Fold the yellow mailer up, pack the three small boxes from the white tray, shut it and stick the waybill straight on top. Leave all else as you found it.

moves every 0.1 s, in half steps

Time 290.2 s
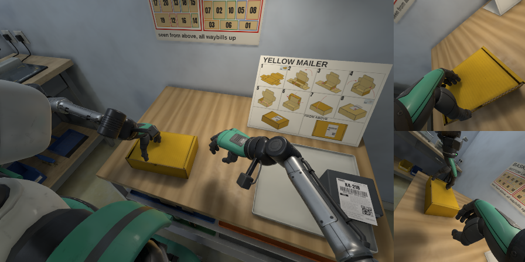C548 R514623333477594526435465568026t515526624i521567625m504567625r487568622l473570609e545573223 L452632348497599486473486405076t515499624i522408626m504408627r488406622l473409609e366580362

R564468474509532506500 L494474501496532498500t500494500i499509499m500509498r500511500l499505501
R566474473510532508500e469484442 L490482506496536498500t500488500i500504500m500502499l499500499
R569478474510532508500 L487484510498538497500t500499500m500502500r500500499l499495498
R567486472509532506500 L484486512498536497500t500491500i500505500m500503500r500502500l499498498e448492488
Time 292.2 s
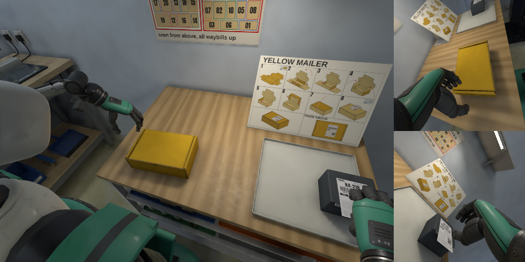C548 R587616285547574547520439577026t515526624i521567625m504567625r487568622l473570609e504583183 L428623365491599486404488476055t515488624i521418625m504418625r488417622l472415609e328579347

R554502443505526490500
R527502471
R507500493
R500500500
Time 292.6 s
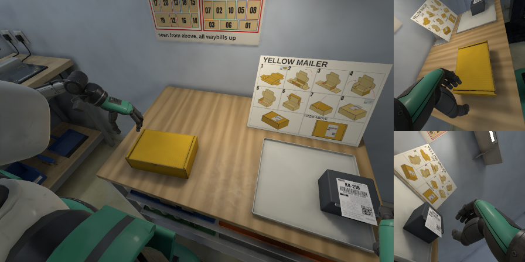C548 R594617277556571543526436572026t515526624i521567625m504567625r487568622l473570609e501587182 L428623365491599486404488476055t515488624i521418625m504418625r488417622l472415609e328579347

hold
hold
hold
L499498498
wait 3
R501500502 B499500500
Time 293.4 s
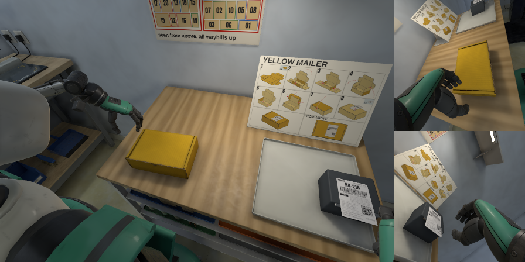C548 R594617277556571543526436572026t515526624i521567625m504567625r487568622l473570609e501587182 L428623365491599486404488476055t515488624i521418625m504418625r488417622l472415609e328579346

R500500504 L499500503 B498500500
R501498506 L501498506 B496499500
R502498511 L502498511 B495499500
R503500512 L504498514 B493499500
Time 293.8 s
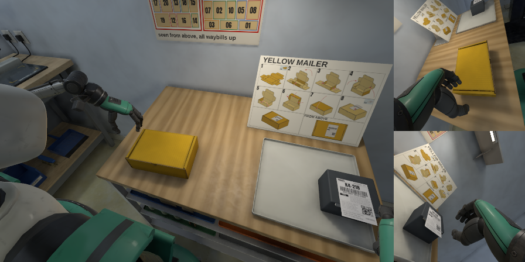C548 R594617278556571543526436572026t515526624i521567625m504567625r487568622l473570609e502586181 L428623365491599486404488476055t515488624i521418625m504418625r488417622l472415609e328579345

R503500517 L503500517 B491499500
R504498521 L503500520 B489498500
R504498521 L502498522 B488498501
R504500526 L504498526 B487498501
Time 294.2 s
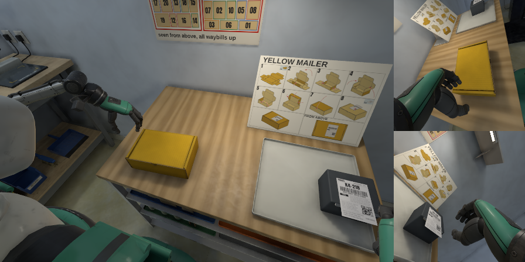C548 R594617278556571543526436573026t515526624i521567625m504567625r487568622l473570609e506583178 L428623365491599486404488476055t515488624i521418625m504418625r488417622l472415609e329580342

R505500527 L505500527 B486498500
R505498530 L505500530 B485497500
R505498530 L505500530 B484497500
R506498532 L507498531 B484497500
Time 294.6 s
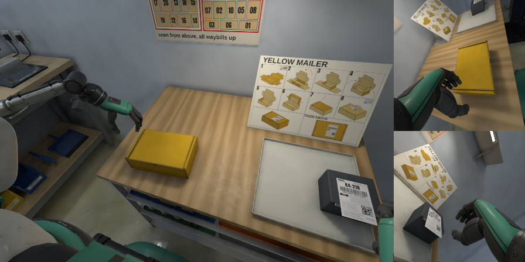C548 R594617278556571543526436573026t515526624i521567625m504567625r487568622l473570609e511579175 L428623365491599486404488476055t515488624i521418625m504418625r488417622l472415609e330580338

R506500532 L507498531 B484498500
R505500535e529484520 L504500533e518494510 B483497501
R504498533e530486521 L504500533 B483497500
R506498529e526486519 L505498530 B484497500
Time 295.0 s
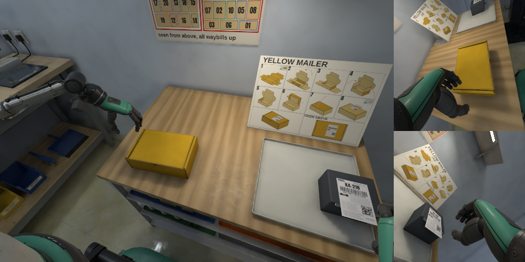C548 R594616278556571543526436572026t515526624i521567625m504567625r487568622l473570609e516576172 L428623365491599486404488476055t515488624i521418625m504418625r488417622l472415609e332580333

R508500528500502500500e523488518 L506498529 B485498500
R505500530e525490522 L505502530 B485498501
R504498528 L504498528 B486498500
R503498524 L503498524 B488498500
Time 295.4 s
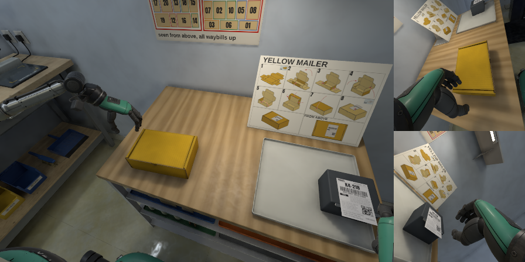C548 R594616278556571543526436572026t515526624i521567625m504567625r487568622l473570609e520573170 L428623365492599486404488476055t515488624i521418625m504418625r488417622l472415609e334580329

R503502520 L504500518 B489498500
R503500520 L504500518 B490498500
R503498517 L503500517 B492499500
R502498511 L500500512 B494499500
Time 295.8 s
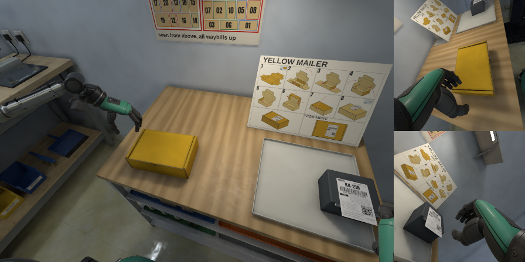C548 R594617278556571543526436572026t515526624i521567625m504567625r487568622l473570609e522572169 L428623365491599486404488476055t515488624i521418625m504418625r488417622l472415609e336580326

R501498509 L501500509 B496499500
B498499500
hold
hold
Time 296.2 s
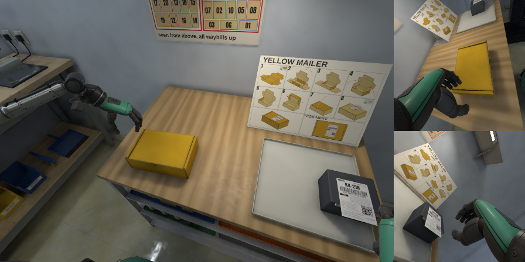C548 R594617278556571543526436572026t515526624i521567625m504567625r487568622l473570609e523571169 L428623365491599486404488476055t515488624i521418625m504418625r488417622l472415609e337580325

hold
hold
R500528496510500496500e496546493
R501556494519502493500e490590492
R501566497525502491500e491596496
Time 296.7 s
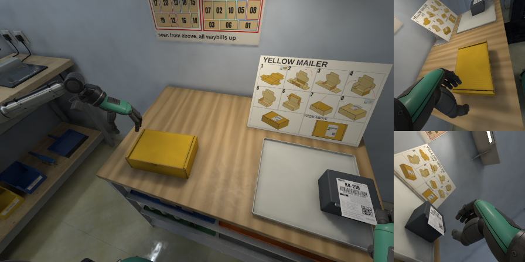C548 R594622277558567547525431568026t515526624i521567625m504567625r487568622l473570609e522580167 L428623365492599486404488476055t515488624i521418625m504418625r488417622l472415609e337580325

R498564501526500493500e499566510 Le501502502
R497552502527498490500e514526522
R496546505525498491500e530500533
R506534525516498495500e550480554
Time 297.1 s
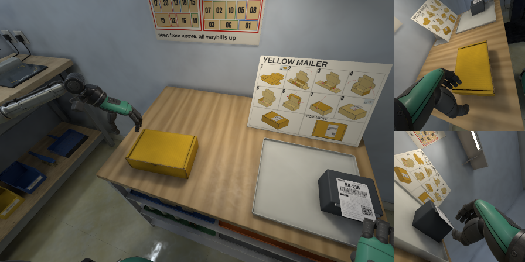C548 R594633278561553559519418553026t515526624i521567625m504567625r487568622l473570609e524588171 L428623365491599486404488476055t515488624i521418625m504418625r488417622l472415609e337580325

R516526549506500499500e559474572
R519516554e549478568
R515504540e533480550
R507500519
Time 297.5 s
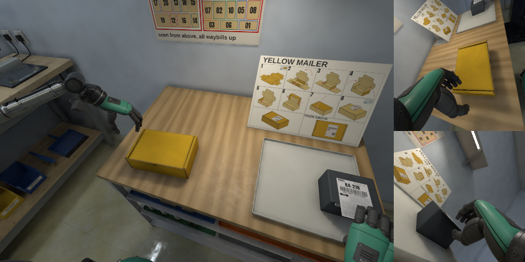C548 R597636288562550561519416551026t515526624i521567625m504567625r487568622l473570609e534583184 L428623365491599486404488476055t515488624i521418625m504418625r488417622l472415609e337580325

hold
R500498500
Rt500501500i500499500m500498500r500497500l500498500
Rt500504500i500496500m500495500r500495500l500495500
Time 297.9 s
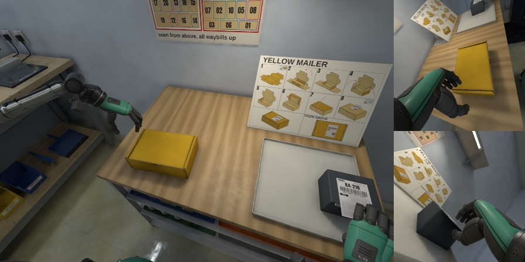C548 R597636288562551560519416551026t515526624i521567625m504567625r487567622l473569609e535583185 L428623365491599486404488476055t515488624i521418625m504418625r488417622l472415609e337580325

Rr500495500
Ri500496500m500495500r500495500l500495500
Rt500503500i500496500m500495500r500495500l500495500
Rt500503500i500496500m500495500r500495500l500495500
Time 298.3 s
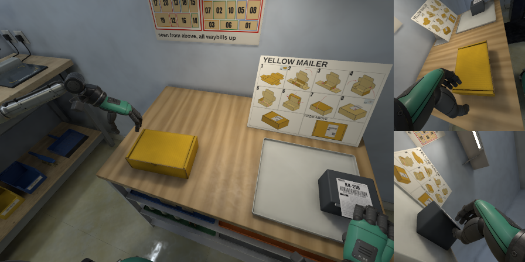C548 R597636288562551560519416551016t515530624i521562625m504561625r487561622l472563609e535583185 L428623365491599486404488476055t515488624i521418625m504418625r488417622l472415609e337580325

Rt500503500i500496500m500495500r500494500l500495500
Rt500503500i500496500m500495500r500494500l500495500
Rt500503500i500496500m500495500r500494500l500495500
Rt500504500i500495500m500495500l500495500
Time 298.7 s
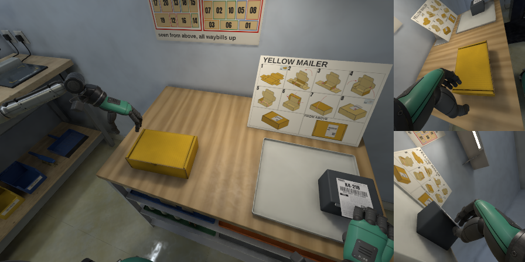C548 R597636288562551560519416551007t516534624i521557625m504555625r487553622l472557609e535583185 L428623365491599486404488476055t515488624i521418625m504418625r488417622l472415609e337580325

Rt499504500i500495500m500496500
Rt499504500i500500499
Rt500505500i500501499m500499499
Rt500502499i500497499m500498499r500497500l500497500
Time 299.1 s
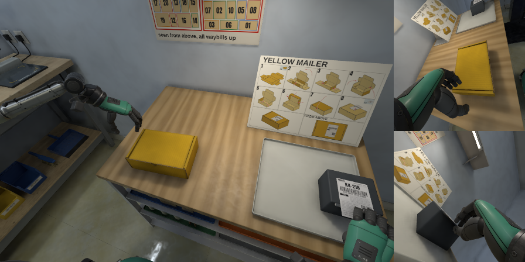C548 R597636288562551560519416551003t515536625i521556625m504553626r487551622l472553609e535583185 L428623365491599486404488476055t515488624i521418625m504418625r488417622l472415609e337580325

Rt501507498i500493499m500496498r500495500l500496500
Rt501511496i499490498m501494498
Rt502514495i499491497m501494497
hold
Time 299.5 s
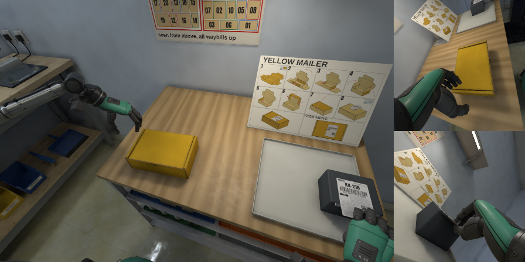C548 R597636288562550560518416551000t515539624i521554626m504552626r487547622l472550609e535583185 L428623365492599486404488476055t515488624i521418625m504418625r488417622l472415609e337580325

Rt501511496i499491497m500494497r501498498
hold
hold
R500490500r500499500
R500476500t502511496e495490489
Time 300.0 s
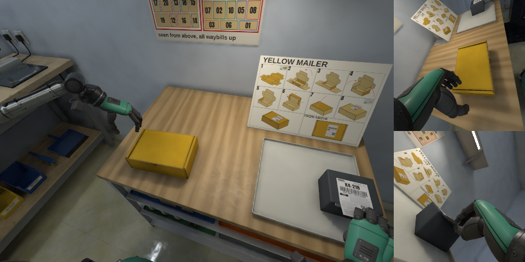C548 R597634288562550560519416551000t515539624i520552625m504551625r488547621l472549609e535583185 L428623365491599486404488476055t515488624i521418625m504418625r488417622l472415609e337580325

R501464502500500500500
R500456504t502509497i500494498
R501452506t502510497m501495498
R504444510t501506498i500495498m500496498
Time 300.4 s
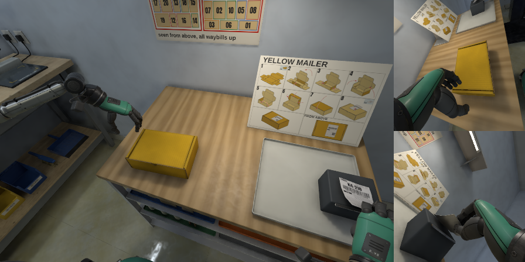C548 R598625289562550560519416551000t515540623i521552626m504550625r488546621l472549609e533581181 L428623365491599486404488476055t515488624i521418625m504418625r488417622l472415609e337579325

R504438514
R505428516
R506418517m501497499
R504416518
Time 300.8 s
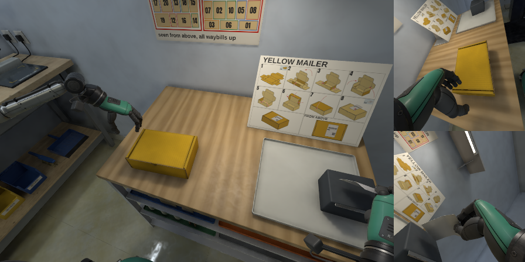C548 R599610293562551560519416551000t515540623i521552625m504550625r488546621l472549609e531580179 L428623365491599486404488476055t515488624i521418625m504418625r488417622l472415609e337579325

R503444512
R500478504
R500498500
hold
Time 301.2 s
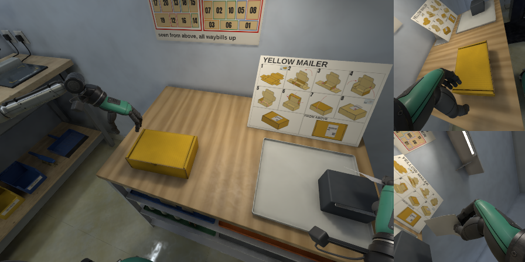C548 R599605294562550560519416551000t515540623i521552625m504550626r488546621l472549609e531580178 L428623365491599486404488476055t515488624i521418625m504418625r488417622l472415609e337579325

R492500503 L502498499
R455500519500498500500e498502501 L507496500
R416500536499496498500e500500500 L514494500503502501500
R396502546e504498507
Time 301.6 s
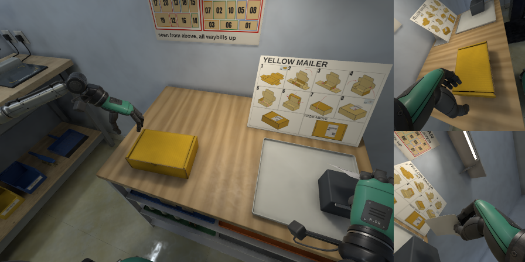C548 R588605299561550561517416552000t515540623i521552625m504550626r488546621l472549609e531580178 L430622365491599487404488476055t515488624i521418625m504418625r488417622l472415609e338580326

R395496544501498497500t501509498m500496498 L506494501
R396504541499496498500t500507498
R399502542499496498500t500509497
R400502543499496498500t501510496i500493497m500495497
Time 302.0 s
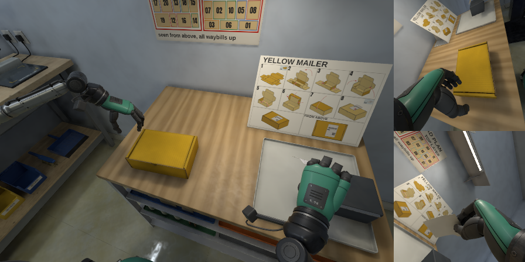C548 R566606308561550562515416552000t515540624i521552625m504550626r488546621l472549609e534578182 L430622365491599487404488476055t515488624i521418625m504418625r488417622l472415609e338580326

R402502542t501508497i500494497m500496497
R404502539499496498500t501509496i499493497m500495497
R406500538t501510496
R408500538499496498500t500508498i499494498m501496498
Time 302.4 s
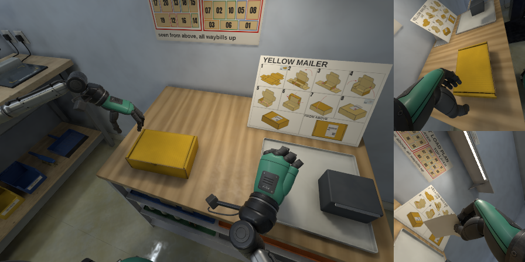C548 R546606317560549563513416553000t515540623i520552625m503550625r488546621l472549609e539578193 L430622365491599487404488476055t515488624i521418625m504418625r488417622l472415609e338580326

R408502538t500506498i500495498
R410502537501496497500
R412502536t500506498e517506588
R415502534499496498500e510500592
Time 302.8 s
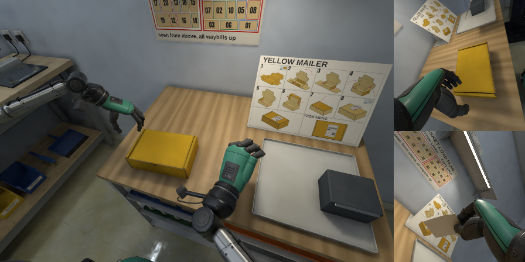C548 R528606324559548565511416553000t515540623i521552625m504550625r488546621l472549609e543580210 L430622365491599487404488476055t515488624i521418625m504418625r488417622l472415609e338580326

R415500534499496498500e504502597
R417502533499496498500e498506595
R419502532
R423500531499496498500
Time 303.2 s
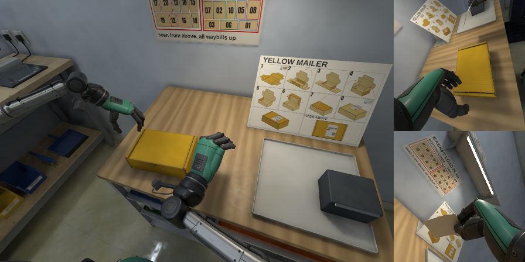C548 R510607332558548566509416554000t515540623i521552625m504550625r488546621l472549609e543581230 L430622365491599487404488476055t515488624i521418625m504418625r488417622l472415609e338580326

R423502531
R425502530499496498500
R426502529
R428502528501496497500e467532568
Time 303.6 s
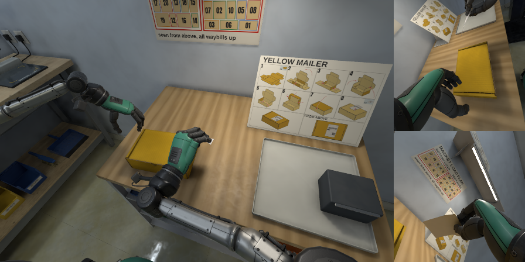C548 R495607338557548567507417555000t515540623i521552625m504550625r488546621l472549609e538584248 L430622365491599487404488476055t515488624i521418625m504418625r488417622l472415609e338580326

R430502527e465548557
R433502525499496498500e461556548
R435502524499496498500e460558541
R436502526e457558536
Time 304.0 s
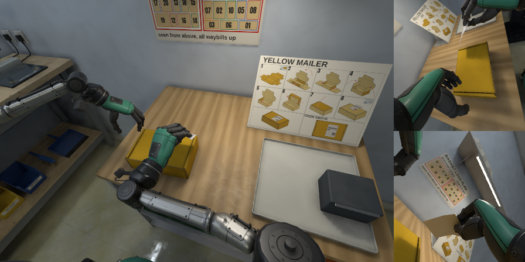C548 R481608344556548568504417555000t515540623i521552625m504550625r488546621l472549609e531594259 L430622365491599487404488476055t515488624i521418625m504418625r488417622l472415609e338580326

R438502525502496499500e454558531
R439502524502496499500e453556527
R443504522499496498500t501508497i500494498e453556522
R444502520499496498500t501507498i500495498e451550519
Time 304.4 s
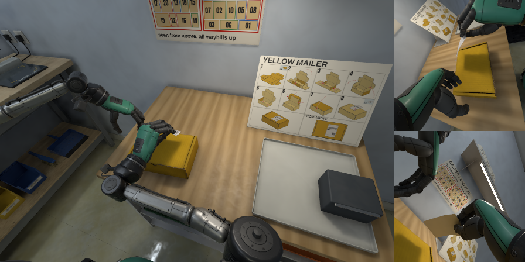C548 R468609349555548568502417556000t515540623i521552625m504550625r488546621l472549609e520606265 L430622365491599487404488476055t515488624i521418625m504418625r488417622l472415609e338580326

R446502519501496497500t500506498e452542518
R446502519502496499500e452536518
R452506518502496499500i499496499e458524516
R471520511 L500498500
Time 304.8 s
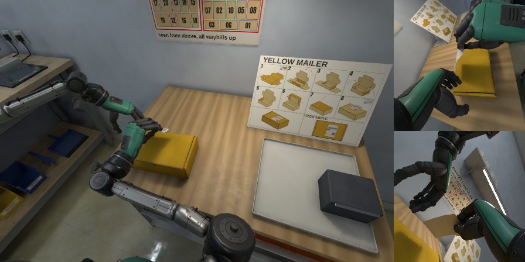C548 R458610353554547570500417555000t515540623i521552625m504550625r488546621l472549609e510614269 L430622365491599487404488476055t515488624i521418625m504418625r488417622l472415609e338580326

R489532502500498500500
R499526498
hold
hold
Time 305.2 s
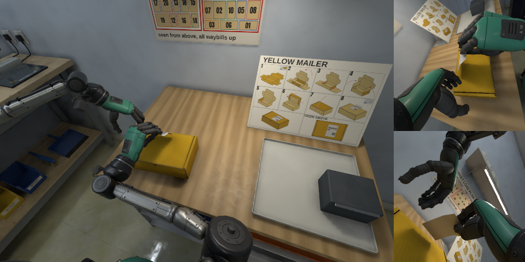C548 R457614353554547570500417555000t515540623i521552625m504550625r488546621l472549609e509616268 L430622365491599487404488476055t515488624i521418625m504418625r488417622l472415609e338580326

hold
hold
hold
hold
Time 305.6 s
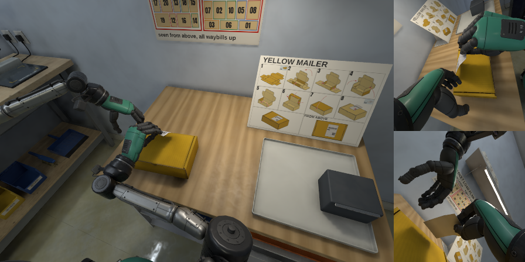C548 R457614353554547570500417555000t515540623i521552625m504550625r488546621l472549609e509616268 L430622365491599487404488476055t515488624i521418625m504418625r488417622l472415609e338580326

R499498498
hold
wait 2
R506500499503500493500
R509504499504500488500 L502500499
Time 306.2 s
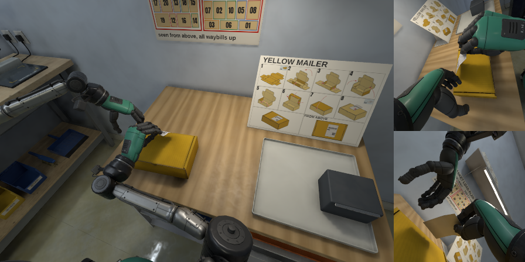C548 R458614353554545571499416555000t515540623i521552625m504550625r488546621l472549609e510616268 L430622365491599487404488476055t515488624i521418625m504418625r488417622l472415609e338580326

R508518502 L513504494
R504532502 L526510489
R500538496502500499500 L541516482
R494536487503500498500 L551518480
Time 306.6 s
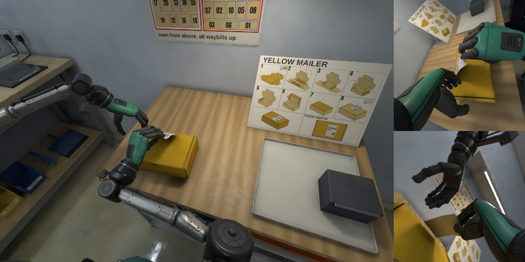C548 R459619353556542571495416554000t515540623i521552625m504550625r488546621l472549609e510617267 L435624363491599487404488476055t515488624i521418625m504418625r488417622l472415609e341580327

R492534479503500498500e497512495 L559518482
R492534479503500498500e497510495 L560516484
R492532484 L557516486
R493530485 L549514488
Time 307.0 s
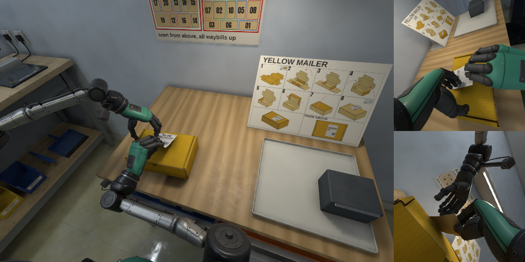C548 R457626349557540572494414551000t515540623i521552625m504550625r488546621l472549609e509620265 L447628359491599487404488476055t515488624i521418625m504418625r488417622l472415609e350582330

R493526485 L534518491
R495522489 L520518495
L508518497
R499504498 L506518499
